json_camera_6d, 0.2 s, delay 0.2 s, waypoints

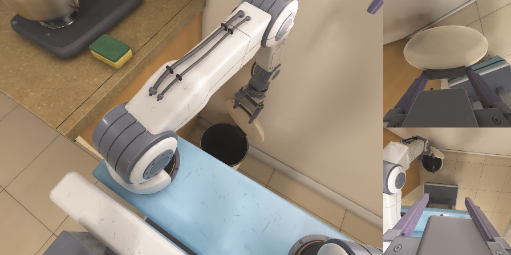R 284 -144 268, 0 46 89, 84 48 -25, 80. L 213 -59 879, -11 53 84, 60 71 -37, 80. Camera 1343, 0 -46 -89
{"right": {"position": [0.284, -0.144, 0.268], "rotation": [0.544, -0.746, 0.383, 0.839, 0.484, -0.249], "gripper": 0.080}, "left": {"position": [0.213, -0.059, 0.879], "rotation": [0.795, -0.462, 0.392, 0.596, 0.714, -0.367], "gripper": 0.080}}

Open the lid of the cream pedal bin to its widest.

{"right": {"position": [0.284, -0.144, 0.269], "rotation": [0.544, -0.747, 0.383, 0.839, 0.484, -0.249], "gripper": 0.080}, "left": {"position": [0.259, -0.089, 0.892], "rotation": [0.802, -0.523, 0.288, 0.597, 0.712, -0.371], "gripper": 0.080}}
